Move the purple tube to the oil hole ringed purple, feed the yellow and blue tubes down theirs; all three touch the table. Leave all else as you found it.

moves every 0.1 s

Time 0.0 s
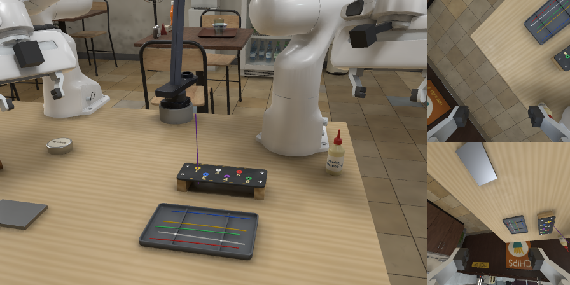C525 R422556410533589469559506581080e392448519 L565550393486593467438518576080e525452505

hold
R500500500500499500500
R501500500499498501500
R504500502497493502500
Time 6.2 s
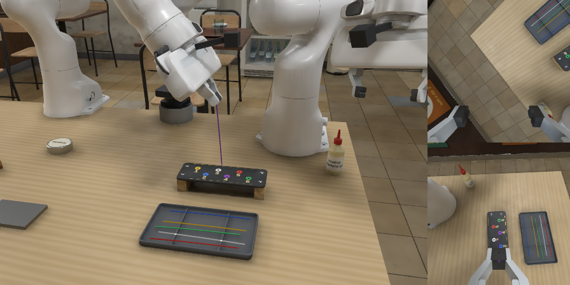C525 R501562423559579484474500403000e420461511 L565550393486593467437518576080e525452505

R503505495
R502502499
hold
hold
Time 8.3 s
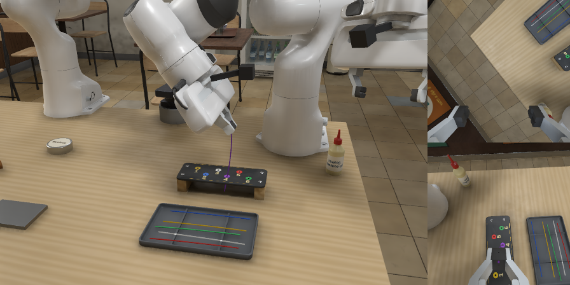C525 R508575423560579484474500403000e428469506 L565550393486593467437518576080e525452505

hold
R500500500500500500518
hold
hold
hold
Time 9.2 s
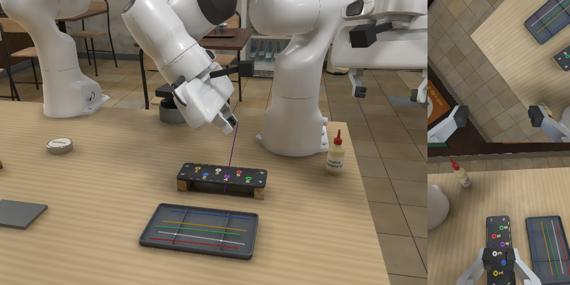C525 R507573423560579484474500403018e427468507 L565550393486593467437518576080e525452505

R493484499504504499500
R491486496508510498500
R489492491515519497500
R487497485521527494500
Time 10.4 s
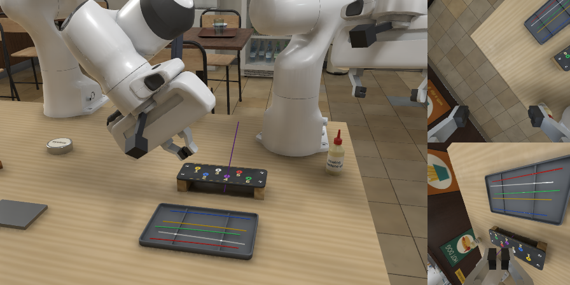C525 R487579400560579487429560537006e426474498 L565550393486593467437518576080e525452505

R486530482530540493500
R488532486530540493500
R492531490530539493500e506522487
R494529492529538493500e507521490
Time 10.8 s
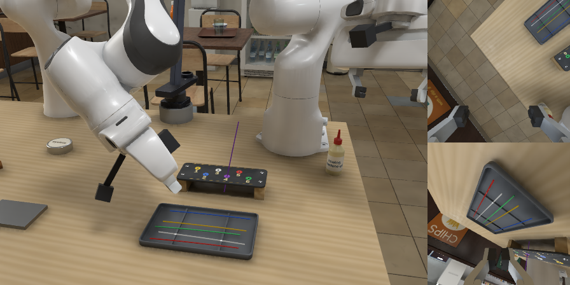C525 R482592393560579488476532591006e428484491 L565550393486593467437518576080e525452505

R497524495525533494500
R497517497519525496500
R499510499513517497500
R500506500507509499500
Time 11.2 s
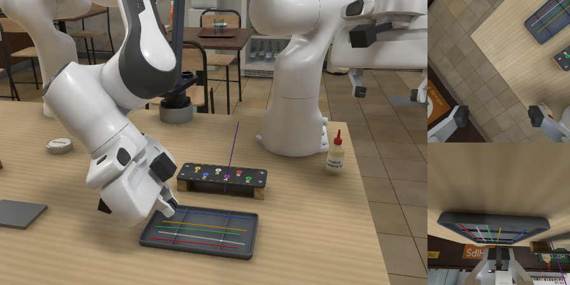C525 R481600392560579488517502599006e429490488 L565550393486593467437518576080e525452505

hold
R500500500500500500500
hold
hold
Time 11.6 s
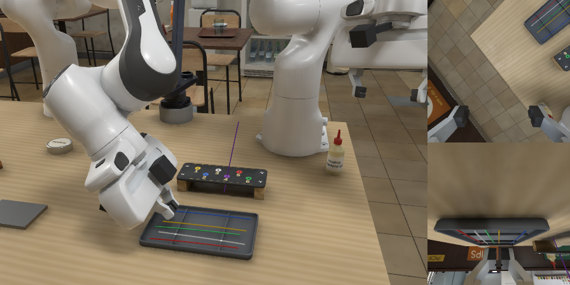C525 R481601392560579488519500598006e429490488 L565550393486593467437518576080e525452505

hold
R500501500
R500503500
R500505501
R499507501
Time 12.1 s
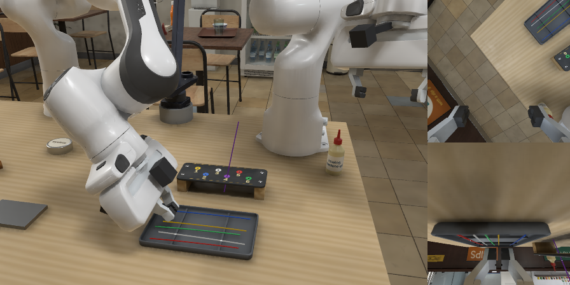C525 R481602392560579488519500598006e429491487 L565550393486593467437518576080e525452505

R500508500
R500509500
R500506500
R499504500
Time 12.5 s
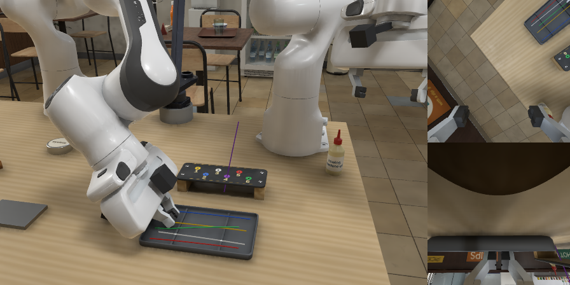C525 R481605392560579488519500598006e430493486 L565550393486593467437518576080e525452505

hold
hold
R500500500500500500494
hold
hold
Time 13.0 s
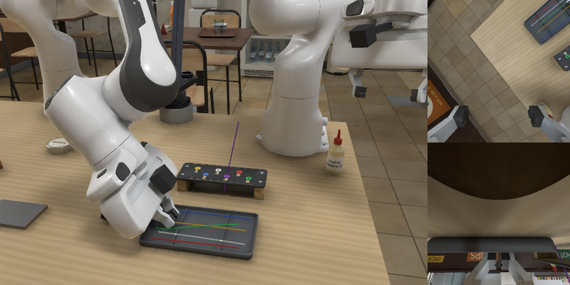C525 R481605392560579488519500598004e429493486 L565550393486593467437518576080e525452505

hold
hold
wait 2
R500498498
R499494497
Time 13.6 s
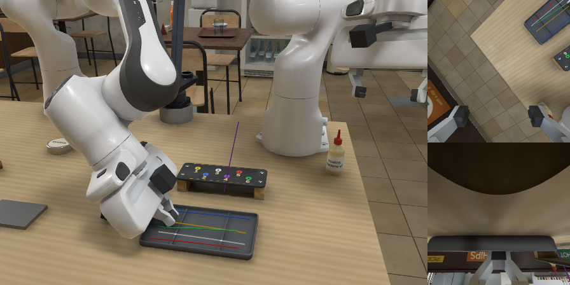C525 R480605392560579488519500598000e429493486 L565550393486593467437518576080e525452505

R499488497
R500483499
R501480500
R501481500
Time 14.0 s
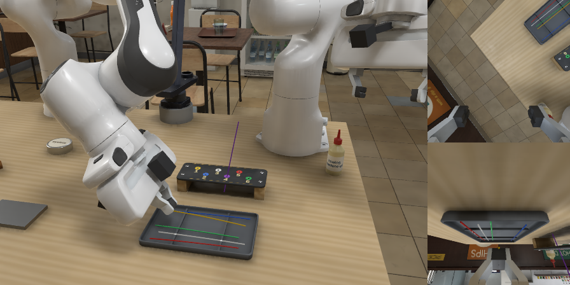C525 R480597391560579488519500598000e428489488 L565550393486593467437518576080e525452505

R500486500
R500492500
hold
R500499500
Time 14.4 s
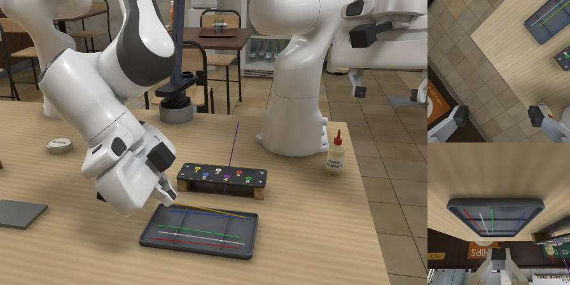C525 R480594391560579488519500598000e428487489 L565550393486593467437518576080e525452505

hold
hold
R500499500499499500500
R500498500497496500500
R500495501492489501500e501497503
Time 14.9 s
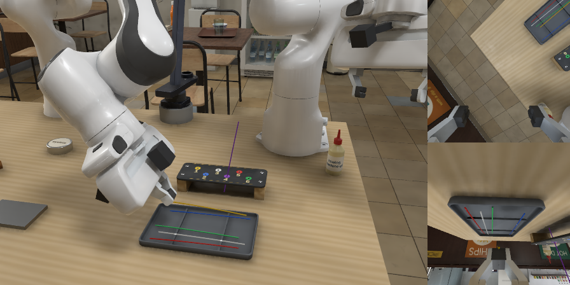C525 R480594391561579488515503599000e427486489 L565550393486593467437518576080e525452505

R500491502486482502500
R502485503479473503500
R502480505474466504500
R503475508471462505500
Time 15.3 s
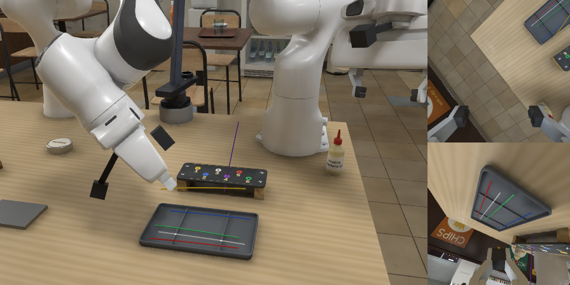C525 R481586393562578489470537588000e426482491 L565550393486593467437518576080e525452505

R504472511469460505500
R505471515469459505500e494479515
R506472517469460505500
R508473520468460504500
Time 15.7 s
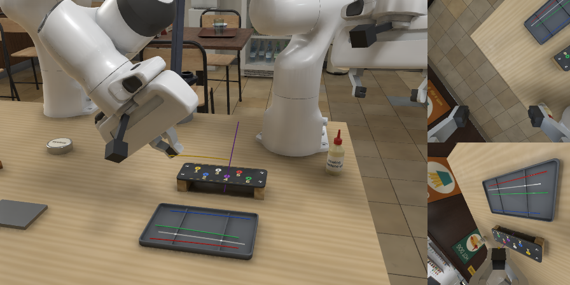C525 R483574400563577489428563529000e422472497 L565550393486593467437518576080e525452505

R508476522468460504500
R509479524468460504500
R510481526468460504500
R510483528468461504500
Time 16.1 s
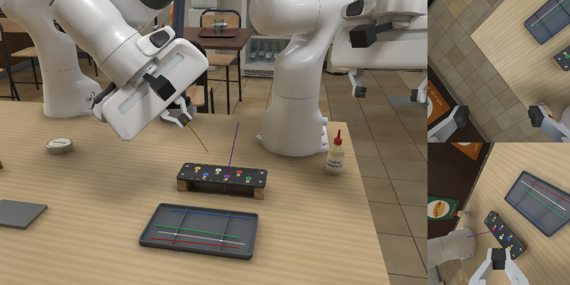C525 R487565411565575491431554451000e417464504 L565550393486593467437518576080e525452505

R511487529468461504500e494486518
R511491529468462503500
R511495528470465503500
R509499524475471503500
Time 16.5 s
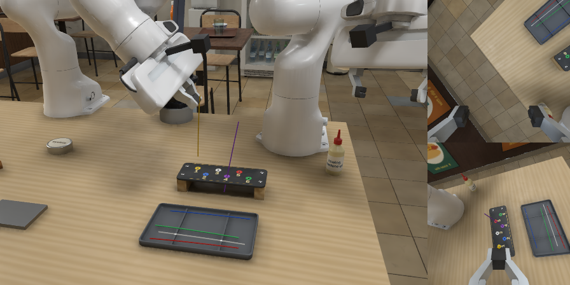C525 R492561423567574491472515405000e415458510 L565550393486593467437518576080e525452505

R508502521482478502500
R505504514490487501500
R503504508495494500500
R501504503
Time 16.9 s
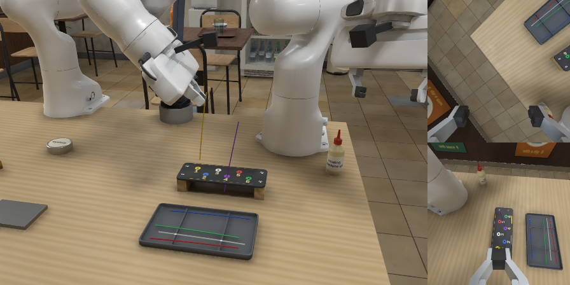C525 R494563429567574492489499401000e414457512 L565550393486593467437518576080e525452505

R501502501
hold
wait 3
R499500499
R498501499
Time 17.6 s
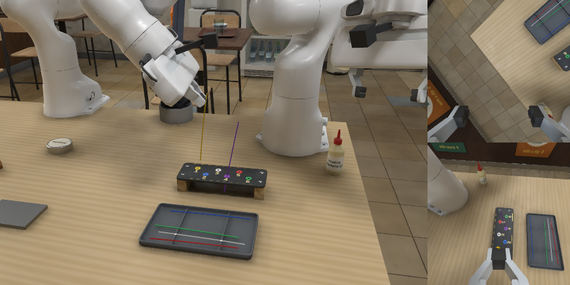C525 R494563429567574492489500401000e414457512 L565550393486593467437518576080e525452505

R497502498
R497505499
R498508499
R499510500
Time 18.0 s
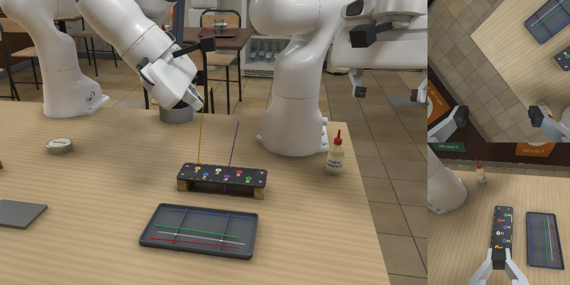C525 R493565428567574492489500401000e415458511 L565550393486593467437518576080e525452505

R499510500
R499510500
R499510501
R498511504
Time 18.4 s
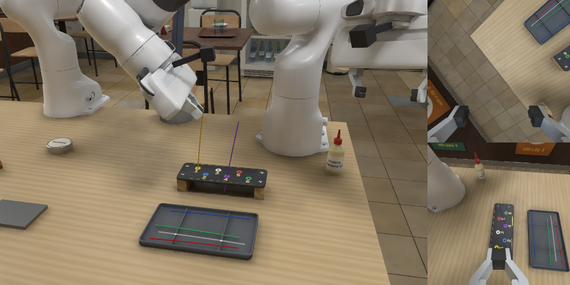C525 R492569428567574492489500401000e416460509 L565550393486593467437518576080e525452505

R497512506
R496512508
R496510509
R497507507
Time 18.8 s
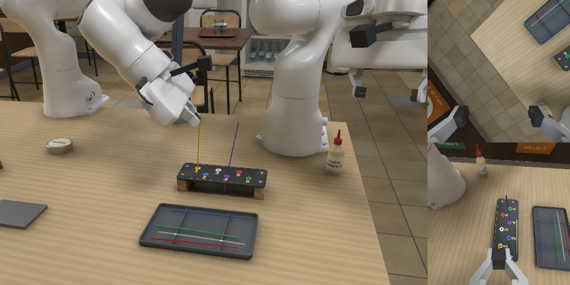C525 R491574431567574492489500401000e417460509 L565550393486593467437518576080e525452505

R498504505
R499502502
hold
hold
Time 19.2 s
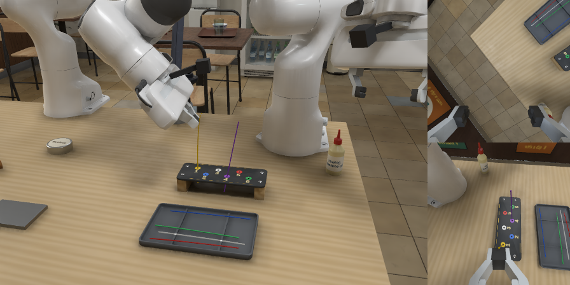C525 R490576433567574492489500401000e417460509 L565550393486593467437518576080e525452505

hold
R500500500500500500518
hold
hold
hold
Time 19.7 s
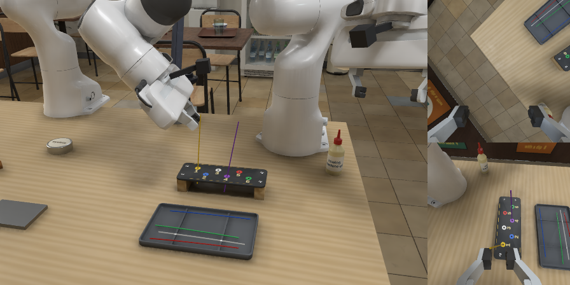C525 R490576433567574492489500401018e417460509 L565550393486593467437518576080e525452505

hold
hold
R499498500
R498495501
R496491500
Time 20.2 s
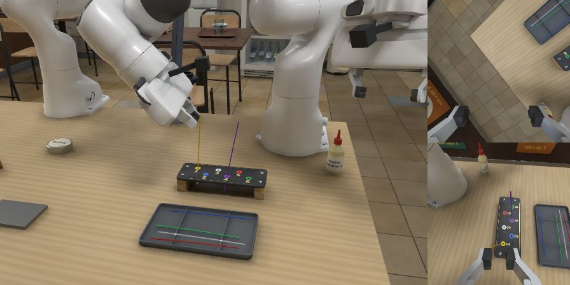C525 R490574433567574492489500401018e416460509 L565550393486593467437518576080e525452505

R495487500
R494485498503503500500
R496486496508508500500
R498492491515516499500
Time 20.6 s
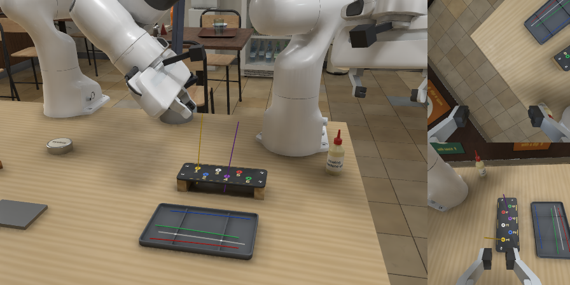C525 R488568431567574493480509402018e413457511 L565550393486593467437518576080e525452505

R501497486521525498500e506504498
R502503480527531498500
R504505477530535497500
R503509474531538497500
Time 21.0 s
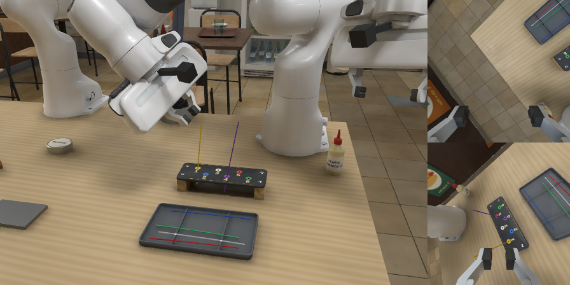C525 R489569422565575492439546435018e416460508 L565550393486593467437518576080e525452505

R503512473532538497500
R503515473533539496500
R502518475532540496500
R503521478532540496500e515521487
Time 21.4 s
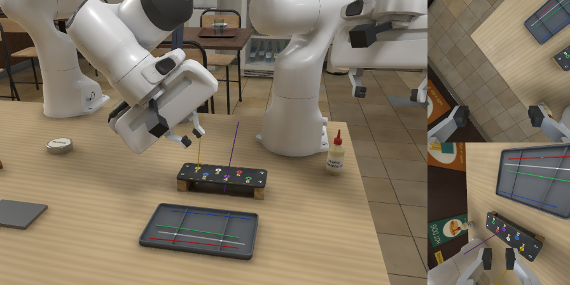C525 R490577411564577491424564509018e421468501 L565550393487593467437518576080e525452505

R502524480532540496500
R503526483531541496500
R502528486531541496500
R502528489531540495500
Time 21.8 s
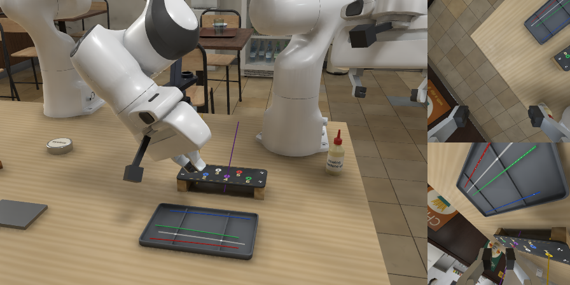C525 R491588404562578490456545578018e427478496 L565550393486593467437518576080e525452505

R502528492530540495500
R502525496528538496500e511518495
R502520499524532497500
R502514500518525497500
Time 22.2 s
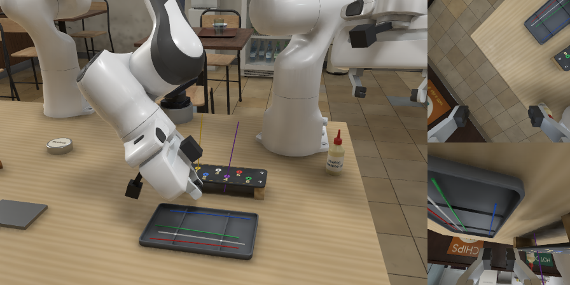C525 R492598402561579490507508599018e431486493 L565550393486593467437518576080e525452505

R501509500511516498500
R500505500505508499500
R500502500502503500500
hold
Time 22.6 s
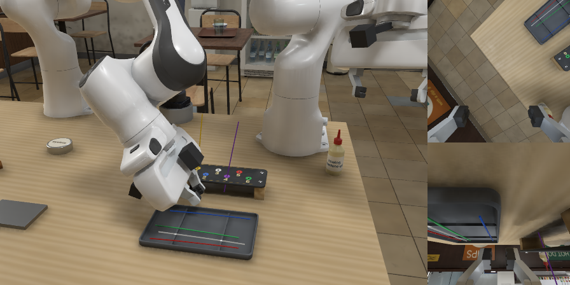C525 R492600402560579489519500598018e432487492 L565550393486593467437518576080e525452505

hold
hold
R500501500
R500503500
R500506500
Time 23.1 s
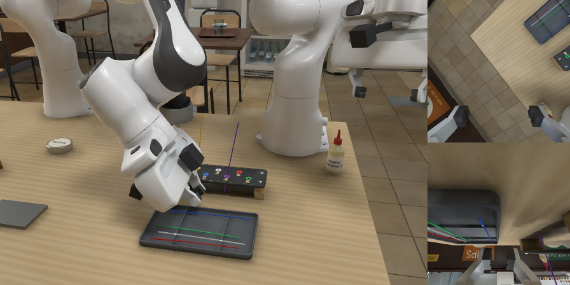C525 R492601402560579489518500598018e432488492 L565550393486593467437518576080e525452505

R501508500500500499500
R501509500
R500508500
R500505500
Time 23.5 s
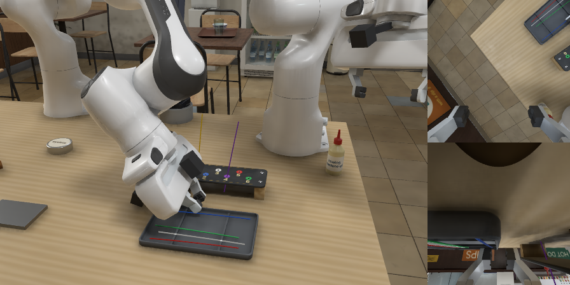C525 R492604402561579489518500598018e432490491 L565550393486593467437518576080e525452505

R500503499
R499502498
R499501497
hold
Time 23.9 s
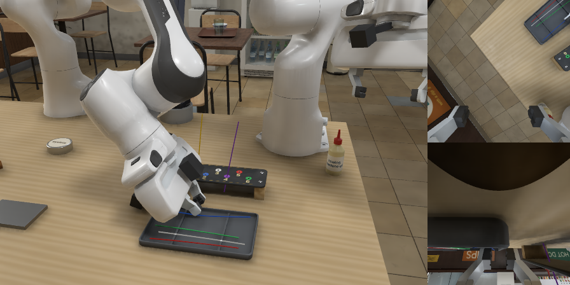C525 R492605401561579489518500598018e432491490 L565550393486593467437518576080e525452505

R500498499
R499494499
R498490499500499500490
R494491498
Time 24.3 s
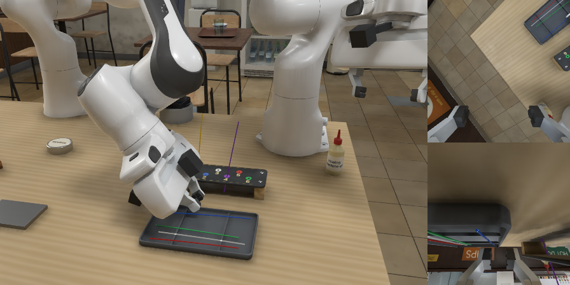C525 R491602401561579489517500598013e432490490 L565550393486593467437518576080e525452505

R490493496500499500500
R486497495500498500500
R485500495500498500500
R485501496500498500500
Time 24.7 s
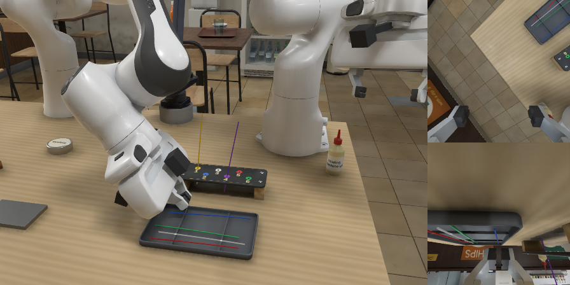C525 R485601399561579491515500599006e429488489 L565550393486593467437518576080e525452505

R488500497500498500500
R492500498
hold
R501500500
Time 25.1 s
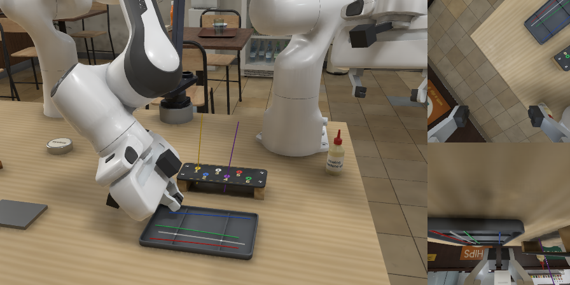C525 R483601399561579491514500599006e428487488 L565550393486593467437518576080e525452505

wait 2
R500500500
hold
R500501500e504501502
R500503501
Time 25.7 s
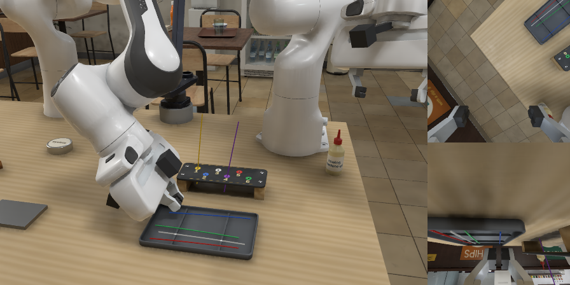C525 R483601398561579491514500599006e428487489 L565550393486593467437518576080e525452505

R501505501
R500506500
R500508501
R499508500
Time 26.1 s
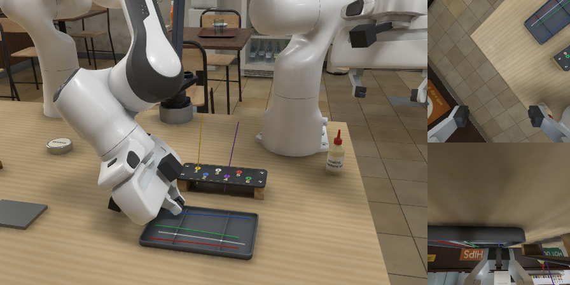C525 R483604399561579492514500599006e429489488 L565550393486593467437518576080e525452505

R499506500
R500503500
R500501500
hold
